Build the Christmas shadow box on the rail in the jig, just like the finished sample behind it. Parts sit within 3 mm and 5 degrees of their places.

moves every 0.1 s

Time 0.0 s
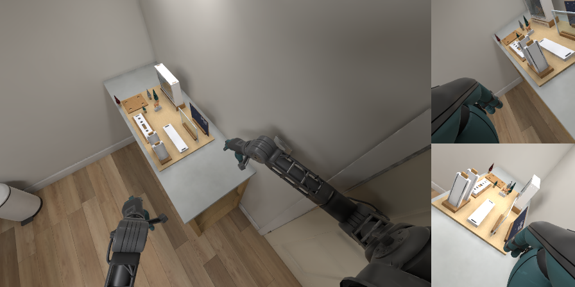C557 R522679348501600500441500581096t515488623i521606624m504606625r487607622e606638271 L436677286500600499559499419096t515512623i521394624m504394625r487393622e440646178 E464557

hold
hold
R498497501
R495493503500498501500
R491488505501497501500e493501505
R489483507501496501500e490503506
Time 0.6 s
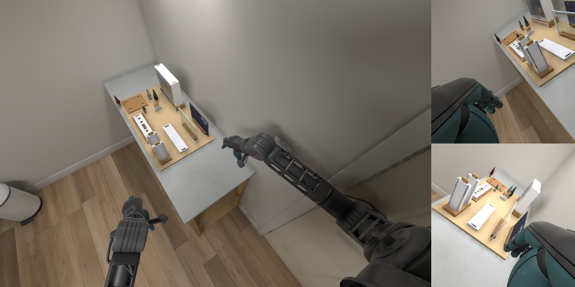C557 R520675349500600501439499579096t515488623i521606624m504606625r487607622e605638273 L436677286500600499559499419096t515512623i521394624m504394625r487393622e440646178 E464557

R485477507502495502500e488503509
R483471509502494502500e486502512
R480466509503493503500e483501515
R477461510503491503500e481500517
R476456509504489503500e478499519
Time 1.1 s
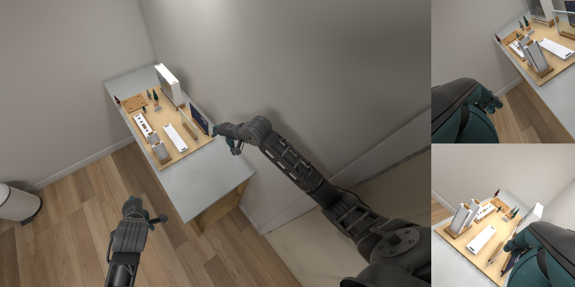C557 R509657354494600505429492570096t515488623i521606624m504606625r487607622e596639280 L436677286500600499559499419096t515512623i521394624m504394625r487393622e440646178 E464557

R475450508505488504500e476497520
R475445506506487504500e474496522
R475439504507485504500e472493524
R475434501509483505500e470490525
R476429497510481505500e469487526
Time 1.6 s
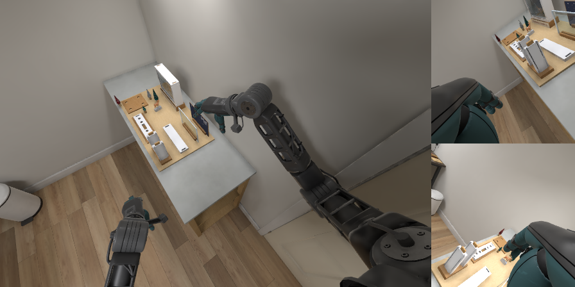C557 R495625357484597516414478545096t515488623i521606624m504606625r487607622e582636292 L436677286500600499559499419096t515512623i521394624m504394625r487393622e440646178 E464557

R479426493512480504500e467483527
R482423489514479504500e467480527
R485422485516478504500e467476526
R488421481518478504500e467472525
R492420477520478503500e467468524
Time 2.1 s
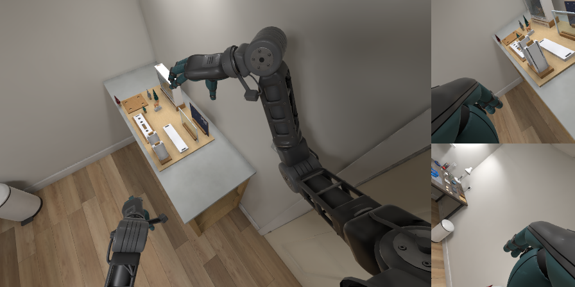C557 R486587351469590532406466505096t515488623i521606624m504606625r487607622e564624306 L436677286500600499559499419096t515512623i521394624m504394625r487393622e440646178 E464557

R496421474521479503500e468465523
R499421473522482505500e469463520
R502420475521488507500e471460518
R503418478519495511500e472458515
R504415482516502515500e473457511
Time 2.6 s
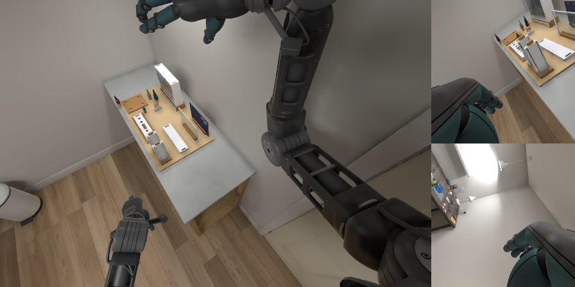C557 R485538337447565555415461465096t515488623i521606624m504606625r487607622e548603317 L436677286500600499559499419096t515512623i521394624m504394625r487393622e440646178 E464557

R506411484511508521500e475455508
R511406486507513526500e476454505
R517405485503515531500e479455502
R523405482502514535500e481458499
R530410479501512536500e484460497
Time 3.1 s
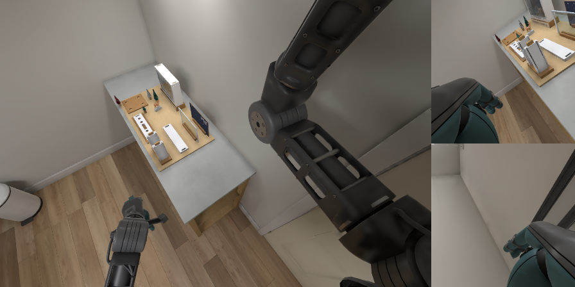C557 R493486329438528573439424477096t515488623i521606624m504606625r487607622e535578319 L436677286500600499559499419096t515512623i521394624m504394625r487393622e440646178 E464557

R535418476501510535500
R538427473502508534500
R540437470503505532500
R540445469504503529500
R538453470505502526500
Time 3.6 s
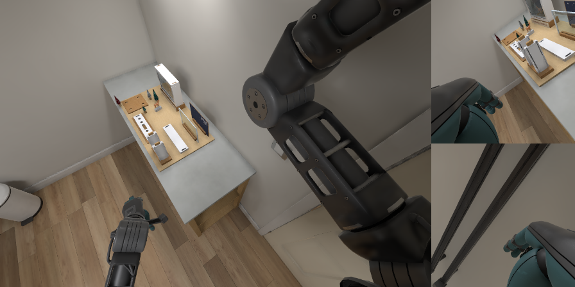C557 R512452316440493580484404479096t515488623i521606624m504606625r487607622e530559316 L436678286500600499559499419096t515512623i521394624m504394625r487393622e440646178 E464557

R536461471505502523500
R532469473504501519500
R527476477504500516500e499485495
R522482481504500512500
R516488486503500509500
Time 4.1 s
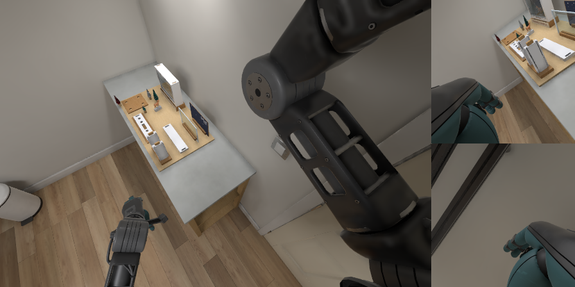C557 R530434302448467579517406471096t515488623i521606624m504606625r487607622e528549312 L436677286500600499559499419096t515512623i521394624m504394625r487393622e440646178 E464557

R509493491501500506500
hold
hold
R500500501
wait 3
Li501500500r500513502
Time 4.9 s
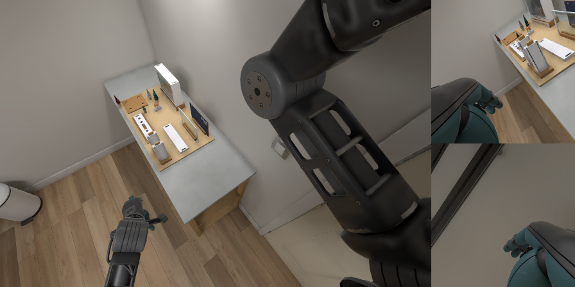C557 R531432300450464579520407471096t515488623i521606624m504606625r487607622e527548311 L436677286500600499559499419096t515512623i521394624m504394625r487393622e440646178 E464557

Li502500500m501500500r501546492
Lm502500500r502561468
Li502500500r502551450
Lr502523457
hold
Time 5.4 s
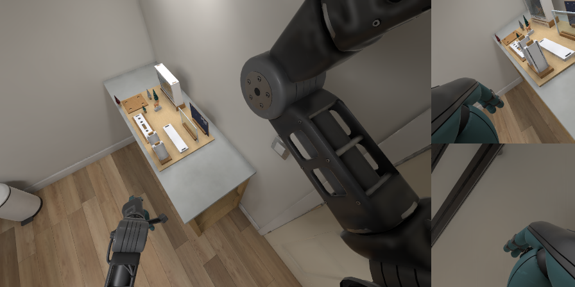C557 R531432300450464579520407471096t515488623i521606624m504606625r487607622e527548311 L436677286500600499559499419096t515512623i524395624m506394625r490460577e440646178 E464557

Lr501501492
Lt500498501i500503501m500502500r500499494
L500498502500503500500t500488501i500515501m500512500
L501496505500508500500
L501494508500512500500t500486501i500511500m500512500
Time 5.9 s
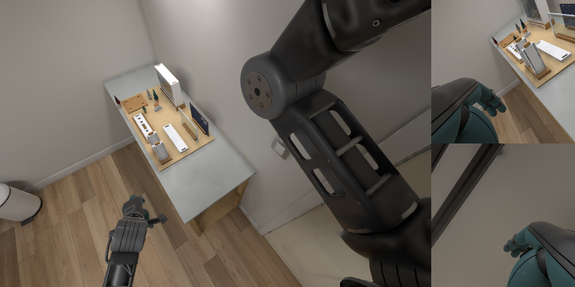C557 R531432300450465579520407471096t515488623i521606624m504606625r487607622e527548311 L437677287500600499556499417088t515505624i524404626m506401625r490460566e438645178 E464557

L501492509500515500500t500488500i500510500m500512500
L501491511500518500500t500487500i500511500m500512500
L502491511500518500500t500488500i500511500m500512500
L502491511500518500500t500489500i500510500m500512500
L502491511500518500500t500492500i500505500m500505500
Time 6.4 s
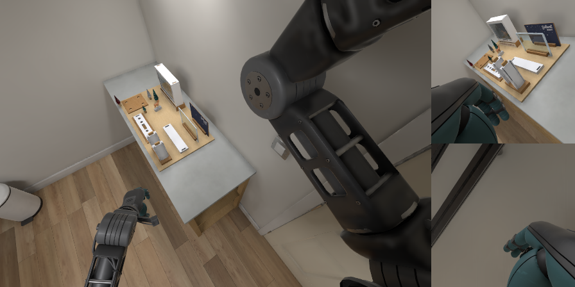C557 R531432300450464579520407471096t515488623i521606624m504606625r487607622e527548311 L438672293500600499526499403048t515485625i524422626m506421625r490460566e431641182 E464557

L502490512500518500500t500498500i500504500m500505500
L502491511501518500500t500498500
L502491511501518500500t500497499i500504499m500504499
L502491511500518500500t500499500i500501500m501501500
L502490512500518499500t500499500
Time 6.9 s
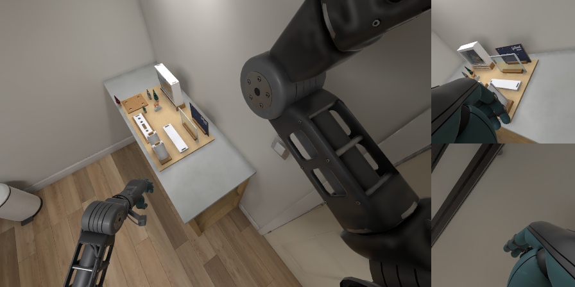C557 R531432300450464579520407471096t515488623i521606624m504606625r487607622e527548311 L439667299499600500492500400037t515480624i524428625m506427625r490460566e424636188 E464557

L501491511500518499500
L502491511500518500500i500499500
L502491511500518500500
L502492511500517500500
L501492510500516500500
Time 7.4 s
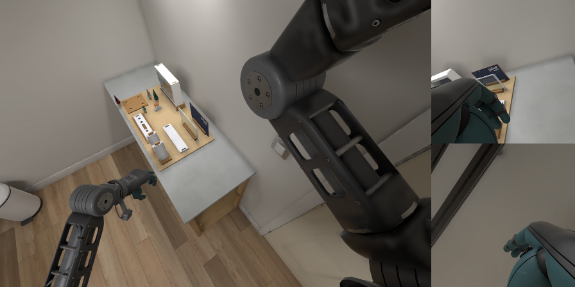C557 R531432300450464579520407471096t515488623i521606624m504606625r487607622e527548311 L439662305500600500460500409039t515480624i524426626m507426625r490460566e420630197 E464557

L502493509500514500500
L501494507500511500500
L501497504500507500500
hold
hold
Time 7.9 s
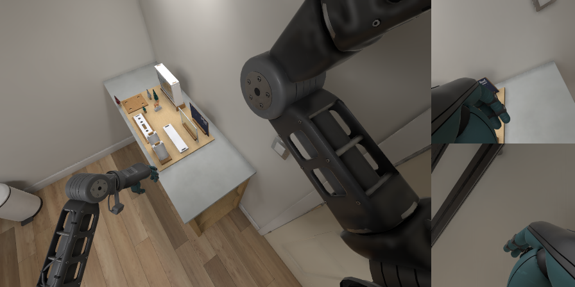C557 R531432300450464579520407471096t515488623i521606624m504606625r487607622e527548311 L440660308500600500444500417039t515480624i524426626m507426625r490460566e419627202 E464557

hold
hold
B502500499
B507500498
B514500497
B520500495
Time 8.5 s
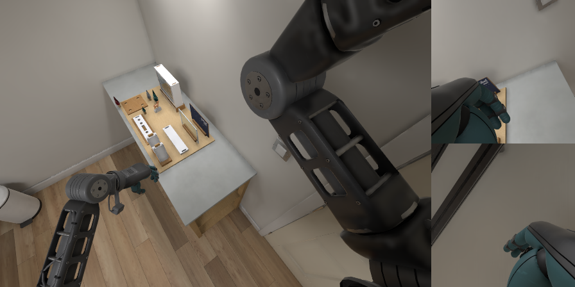C557 R525434299451465580520407470096t515488623i521606624m504606625r487607622e521549309 L434661309500600500443500418039t515480624i524426626m507426625r490460566e412629202 E464557

B527500492
B533500491
B539501490
B544502488
B549502486
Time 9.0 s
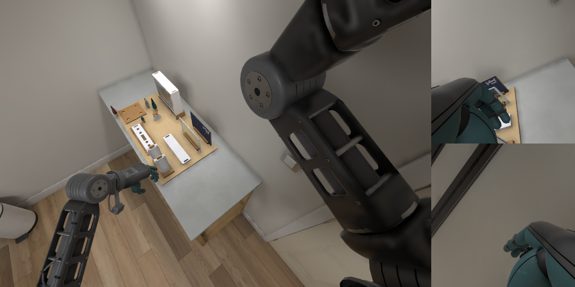C557 R529433301450465579520407471096t515488623i521606624m504606625r487607622e526548310 L438660310500600500444500417039t515480624i524426626m507426625r490460566e419628201 E464557

L500499501 B554502485
B558502484
B562504483
B565506482
B568506482
